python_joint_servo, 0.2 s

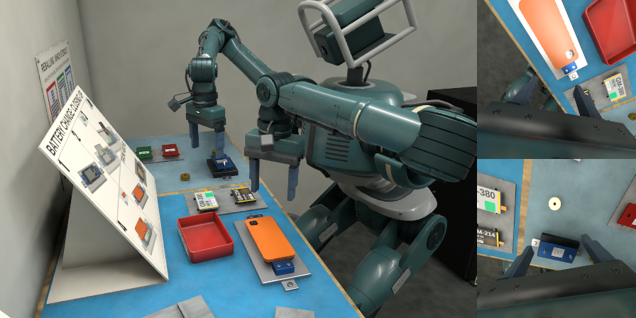R joints -31 136 48 121 127 -77 44, 353 -195 76, 0 0 -100, 23 -97 0, 94. L joints 115 37 -90 118 -65 94 -66, 347 105 81, 1 0 -100, 53 -85 0, 70. Torso joints 135. Base. Camera 755 670 442, -46 -80 -39, -86 50 -1
right.servo_j([-0.545, 2.372, 0.845, 2.118, 2.208, -1.342, 0.775])
right.gripper.move(0.094)
left.servo_j([2.014, 0.641, -1.572, 2.059, -1.143, 1.634, -1.153])
left.gripper.move(0.070)
torso.move(0.135)
base.move(0.000, 0.000, 0.000)

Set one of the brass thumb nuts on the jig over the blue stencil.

right.servo_j([-0.694, 2.408, 0.926, 1.971, 2.147, -1.378, 0.320])
right.gripper.move(0.059)
left.servo_j([2.013, 0.641, -1.573, 2.060, -1.143, 1.633, -1.154])
